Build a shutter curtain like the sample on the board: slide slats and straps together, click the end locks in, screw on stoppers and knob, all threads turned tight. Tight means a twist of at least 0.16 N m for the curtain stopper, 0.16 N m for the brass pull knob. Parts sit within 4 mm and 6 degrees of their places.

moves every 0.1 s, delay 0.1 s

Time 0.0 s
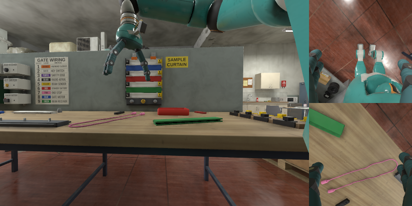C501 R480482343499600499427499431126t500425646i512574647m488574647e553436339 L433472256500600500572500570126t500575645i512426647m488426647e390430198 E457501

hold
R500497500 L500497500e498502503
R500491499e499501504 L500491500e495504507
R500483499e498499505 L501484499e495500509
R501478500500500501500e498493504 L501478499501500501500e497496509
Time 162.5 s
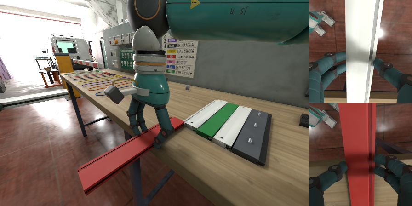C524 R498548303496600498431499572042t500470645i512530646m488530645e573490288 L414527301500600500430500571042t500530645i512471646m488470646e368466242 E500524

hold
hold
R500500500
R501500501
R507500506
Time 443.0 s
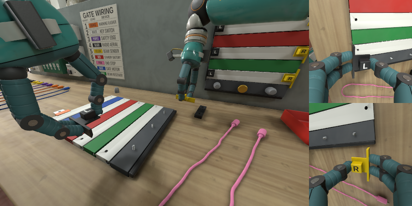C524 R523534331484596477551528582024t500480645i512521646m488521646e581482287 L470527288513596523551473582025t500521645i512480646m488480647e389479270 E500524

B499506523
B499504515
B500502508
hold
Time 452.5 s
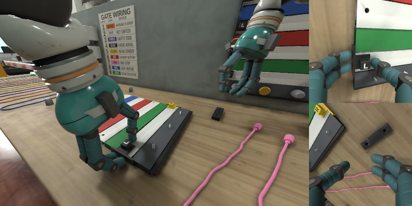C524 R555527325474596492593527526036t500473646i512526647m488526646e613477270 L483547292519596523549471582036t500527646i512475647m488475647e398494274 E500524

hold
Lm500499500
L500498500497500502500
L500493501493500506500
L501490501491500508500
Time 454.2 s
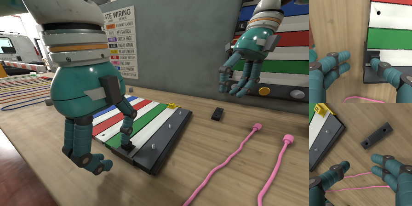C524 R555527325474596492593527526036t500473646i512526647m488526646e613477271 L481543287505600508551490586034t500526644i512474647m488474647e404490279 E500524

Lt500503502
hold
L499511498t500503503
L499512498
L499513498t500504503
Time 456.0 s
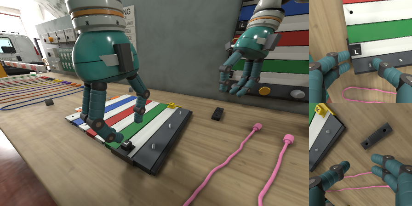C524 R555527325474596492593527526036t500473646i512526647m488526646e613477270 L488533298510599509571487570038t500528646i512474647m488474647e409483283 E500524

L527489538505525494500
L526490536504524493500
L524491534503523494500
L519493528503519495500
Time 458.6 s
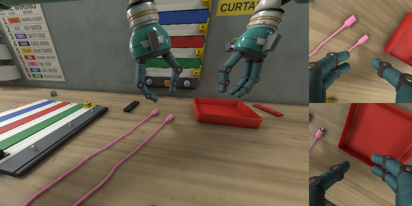C524 R555527325474596492593527526036t500473646i512526647m488526646e609477274 L504527320526596507593474526037t500528646i512474647m488474647e417481285 E500524

B486464442
R500500499 B487464443
B488465444
B488467447
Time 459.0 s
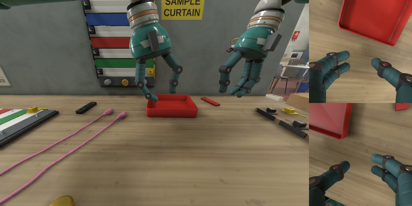C524 R555527325474596492593527526036t500473646i512526647m488526646e613477270 L504527320525596507593474526037t500528646i512474647m488474647e421481287 E500524

B488468450
B489471454
B491474458
L499500501500500499500 B492476462
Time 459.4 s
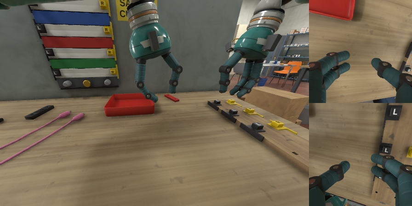C524 R555527325474596492593527526036t500473646i512526647m488526646e613477270 L504527320525596507593474526037t500528646i512474647m488474647e421481287 E500524

B493479468
B495483474
L499500499 B496488480
B497492486
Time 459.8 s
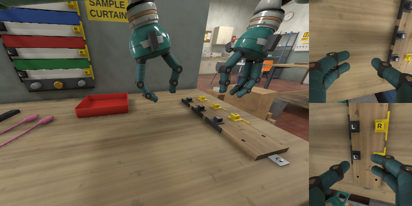C524 R555527325474596492593527526036t500473646i512526647m488526646e613477270 L504527320526596507593473526037t500528646i512474647m488474647e421482287 E500524

B498496493
hold
hold
hold
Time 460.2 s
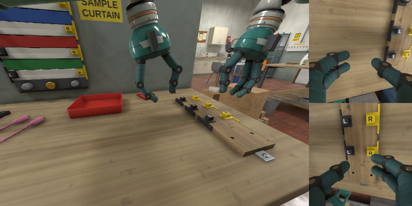C524 R555527325474596492593527526036t500473646i512526647m488526646e613477270 L504527320526596507593473526037t500528646i512474647m488474647e421482287 E500524

hold
hold
R500508501
R500516502
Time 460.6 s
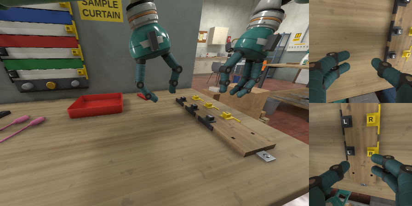C524 R555528325474596492593527526036t500473646i512526647m488526646e613477270 L504527320526596507593473526037t500528646i512474647m488474647e421482287 E500524

R500519502
R500515502
R500508501501500500500
hold
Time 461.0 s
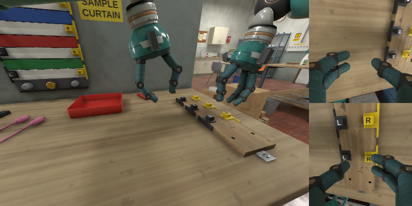C524 R555534326474596493593527526036t500473646i512526647m488526646e613480270 L504527320526596507593473526037t500528646i512474647m488474647e421482287 E500524

hold
hold
R504507498
R508514497
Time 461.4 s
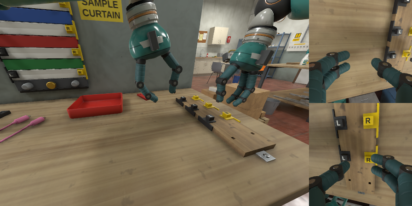C524 R556536326474596493593527526036t500473646i512526647m488526646e613481270 L504527320526596507593473526037t500528646i512474647m488474647e421482287 E500524

R509517498499501500500
R506516499
R502516499
R500514499
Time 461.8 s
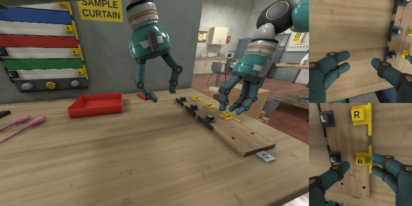C524 R558543325474596492593527525036t500473646i512526647m488526646e614484268 L504527320526596507593473526037t500528646i512474647m488474647e421482287 E500524

R500513500
R501511500
R501507500
R500502500
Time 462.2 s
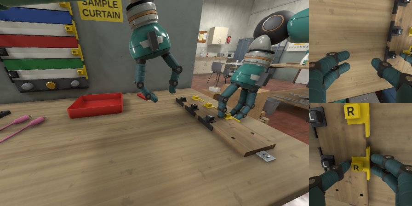C524 R558547325474596492593527526036t500473646i512526647m488526646e614486268 L504527320526596507593473526037t500528646i512474647m488474647e421482287 E500524

hold
Ri500501500
Rt500505500i500496500m500496500
Rt500506500i500495500
Rm500496500
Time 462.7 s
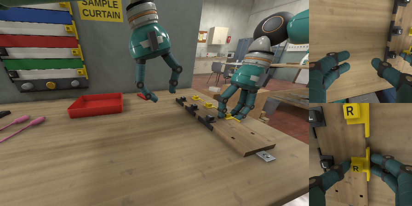C524 R558547325474596492593527526030t500476646i512523647m488524646e614486268 L504527320526596507593473526037t500528646i512474647m488474647e421482287 E500524

Rt500506500i500495500m500496500
Rt500501499i500499500m500496500
Rt500502499m500499500
Rt500508497i500495498m500496498
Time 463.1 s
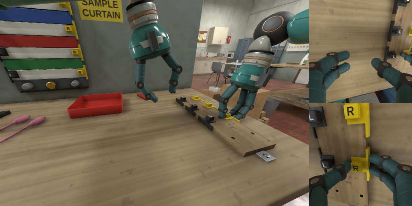C524 R558547325474596492593527526028t500477646i512522647m488522647e614486268 L504527320526596507593473526037t500528646i512474647m488474647e421482287 E500524

Rt500514495i500491497m500492497
Rt500517494i500488496m500489496
hold
Ri500488496m500489497
Rt500514495
hold
R500499500
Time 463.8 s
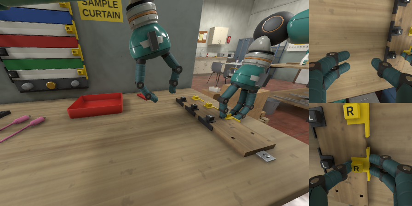C524 R558547325474596492593527525024t500480645i512521646m488522646e614486268 L504527320526596507593473526037t500528646i512474647m488474647e421482287 E500524

R500491500
R500482500 L501500500
R501476501 L509501500
R502475502500499500500 L519504500
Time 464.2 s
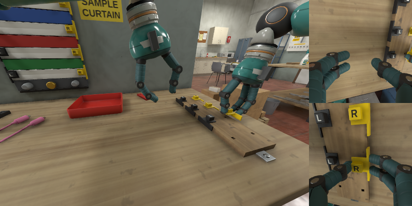C524 R559539325474596492593527526024t500480645i512521646m488522646e615483268 L506528320526596506593473526037t500528646i512474647m488474647e422482287 E500524

R510480507500496500500 L531507500
R519485513500491500500 L540508500
R529489520500487501500 L545509499
R536490525500484501500 L547509499
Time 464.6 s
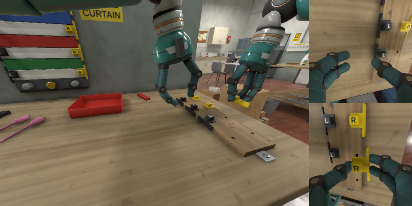C524 R569533332475596489588527539024t500480645i512521646m488522646e613479270 L524531320526596506593473526037t500528646i512474647m488474647e437483289 E500524

R539491527501483500500 L544509499
R539491527501483500500 L538508499501499500500
R535492524501485500500 L527505500
R530493521501487500500 L518503500501500500500
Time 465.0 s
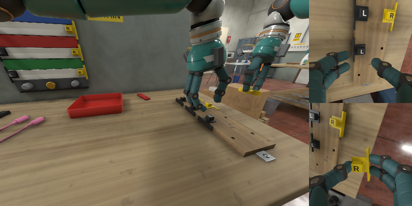C524 R585529343477596484576528559024t500480645i512521646m488522646e604476277 L539534320526596507593473527037t500528646i512474647m488474647e454483288 E500524

R524495517500489499500 L510502500
R517496513500492499500
R510498508501495499500
R505499503
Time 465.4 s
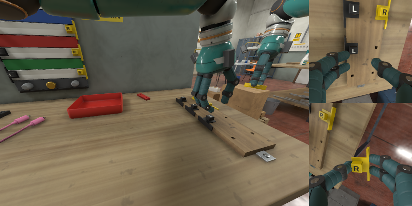C524 R592527348480596482569527567024t500480645i512521646m488522646e591473285 L541535320526596508593473527037t500528646i512474647m488474647e457482288 E500524

hold
hold
hold
hold
hold
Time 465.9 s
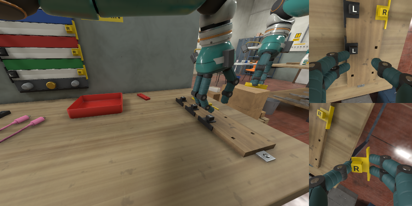C524 R592527348480596483569526567024t500480645i512521646m488522646e590473285 L540535320526596508593473527037t500528646i512474647m488474647e457482288 E500524

R499500501
L499500500
R499500500
hold
hold
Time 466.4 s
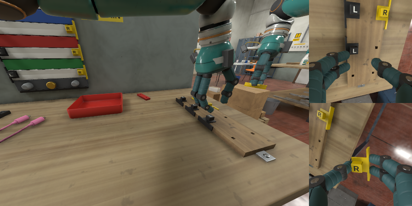C524 R592527348480596482569526567024t500480645i512521646m488522646e590473285 L540535320526596508593473527037t500528646i512474647m488474647e456482288 E500524

L498508501
L495516502
L494518503499499500500
L497516502
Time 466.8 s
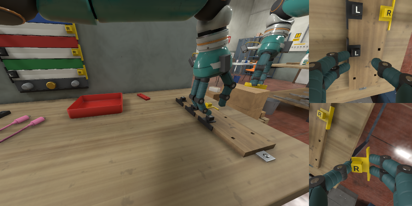C524 R592527348480596482569526567024t500480645i512521646m488522646e590473285 L538540321526596507592473527037t500528646i512474647m488474647e455485288 E500524

L499515501
L500514500
L500513500
L500511500
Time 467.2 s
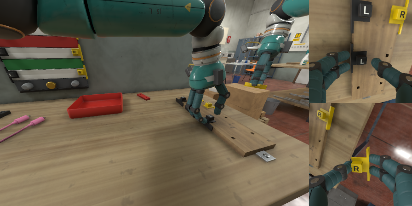C524 R592527348480596483569526567024t500480645i512521646m488522646e590473285 L538546321526596507592473527037t500528646i512474647m488474647e455489287 E500524

L499507500
hold
hold
hold
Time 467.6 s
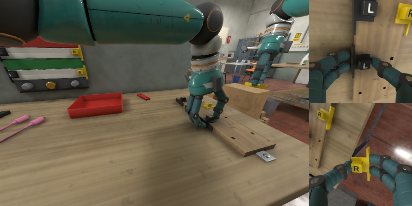C524 R592527348480596483569526567024t500480645i512521646m488522646e590473285 L538548321526596507592474527037t500528646i512474646m488474647e455490287 E500524

Lt500494500i500505500m500505500
hold
Lt500494500m500505500
Lt500493499i500505500m500505500
Lt500498499i500505500m500506500
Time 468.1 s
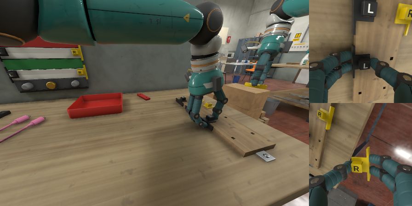C524 R592527348480596483569526567024t500480645i512521646m488522646e590473285 L538548321526596507592473527027t500523646i512479647m488479647e455489287 E500524

Rt500513496i500487496m500488496 Lt500496498i500501499m500502499
Lt500490496i500505498m500506497
Lt500484494i500508497m500510496
Lt500483494i500511497m500512496
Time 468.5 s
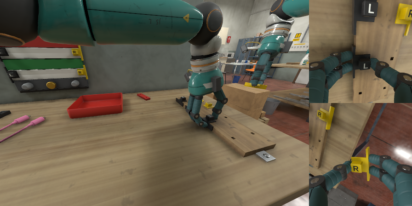C524 R592527348480596482569526567024t500479646i512520646m488521646e590473285 L538548321526596507592473527026t500522645i512479646m488480646e455490287 E500524

hold
hold
R492500497 L500490500
R482500493 L500480500i500511496
R472500487 L500473499
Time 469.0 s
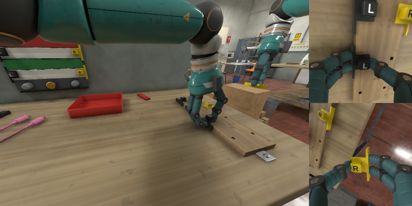C524 R589527347480596482569526567024t500479646i512520646m488521646e595474283 L538545321526596507592473528025t500521645i512479646m488480646e455487287 E500524

R463500483 L497474497500499500500
R459499481 L486481495500496500500
R456499481 L474490491500492500500
R455500480 L462496485500488500500
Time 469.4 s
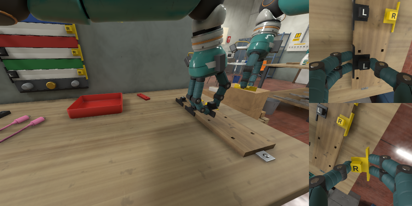C524 R570527339480596483570526567024t500479646i512520646m488521646e603476278 L532535319525596509590473533024t500521645i512480646m488480646e447483289 E500524

R456500480 L453498481500485501500e451506499
R459500482 L450498480500484501500
R463500484 L450499481500484501500
R473500488 L452500481500485501500
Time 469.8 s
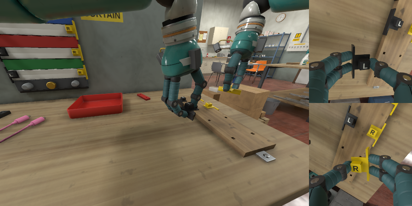C524 R554527331480596482569526567024t500479646i512520646m488521646e602478278 L514534311522596515582473551024t500521645i512480646m488480646e426485287 E500524

R482500493 L456499482500486501500
R491500497 L467499487500489500500
R498500499 L478500492499493500500
L489500496499497501500
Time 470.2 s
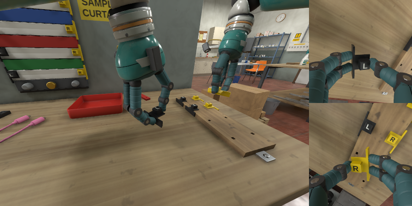C524 R547527328480596482569527567024t500479646i512520646m488521646e602478279 L496534304519596519570473566024t500521645i512480646m488480646e411486283 E500524

hold
L501500500
hold
hold
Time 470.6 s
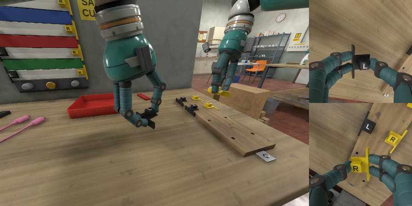C524 R547527328480596482569527567024t500479646i512520646m488521646e601478279 L495534303518596519570474567024t500521645i512480646m488480646e411485283 E500524

hold
B501501502
B502504508
B503508517
B505513527
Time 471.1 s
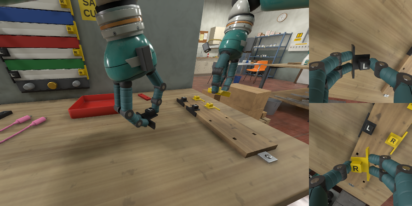C524 R547527328479596482569527567024t500479646i512520646m488521646e600478280 L495534303518596519570474566024t500521645i512480646m488480646e410485282 E500524

B507517536
B509521544
Lt500486495m500512496 B510525551
B511528557
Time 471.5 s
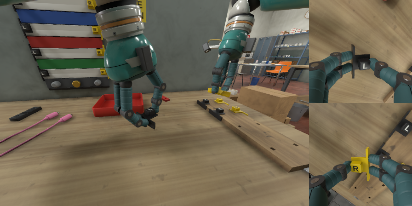C524 R547527328479596482569527567024t500479646i512520646m488521646e598478282 L495534303518596519570474566024t500521645i512480646m488480646e408485282 E500524

B512531564
B513533569
B514535573
B514537576
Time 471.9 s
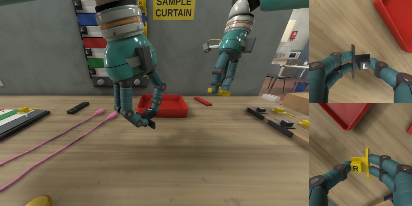C524 R547527328480596482569527567024t500479646i512520646m488521646e601478279 L495534303518596519570474566025t500521645i512480646m488480646e411485283 E500524

B514538578
B514538580
B514538580
B514538579
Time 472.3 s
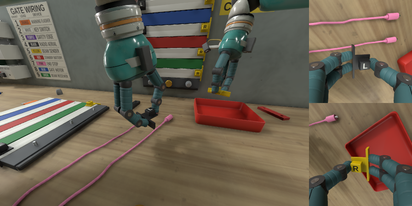C524 R547527328480596482569527567024t500479646i512520646m488521646e597478283 L495534303518596519570474566025t500521645i512480646m488480646e406485281 E500524

B514537576
B514535573
B513533569
B512531564
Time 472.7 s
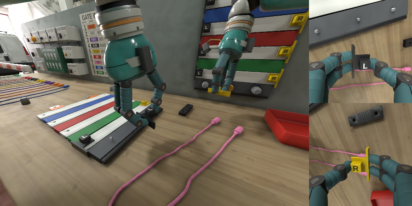C524 R547527328480596482569527567024t500479646i512520646m488521646e602478279 L495534303518596519570474566025t500521645i512480646m488480646e411485283 E500524

B511528558
B510524551
B508521544
B507517536
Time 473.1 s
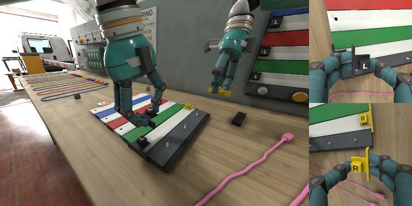C524 R547527328480596482569527567024t500479646i512520646m488521646e602478279 L495534303518596519570474566025t500521645i512480646m488480646e411485283 E500524

B506513527
B504508518
R501500500 B502504509
hold
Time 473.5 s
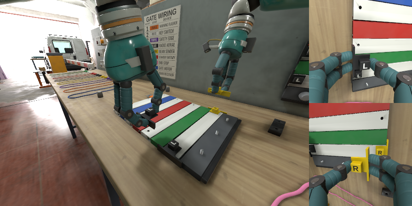C524 R547527328480596482569527567024t500479646i512520646m488521646e602478279 L495534303518596519570474566025t500521645i512480646m488480646e411485283 E500524

hold
hold
hold
L500501500
